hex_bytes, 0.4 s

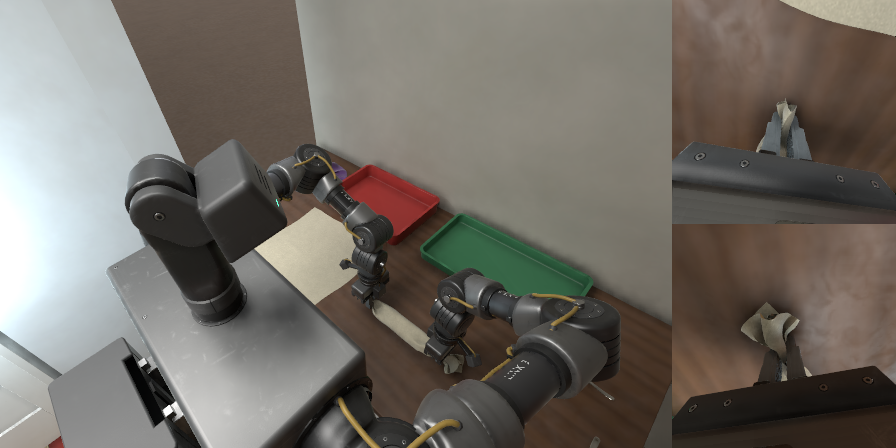R 195 923 439, 0 100 0, -73 0 -68, 8. L 24 922 620, 0 100 0, 73 0 68, 10. Base. Camera 1755, -6 68 73, 100 9 0

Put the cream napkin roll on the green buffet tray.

8017F97B8800800800F0C7FF80F7BF800800800EFD800800800
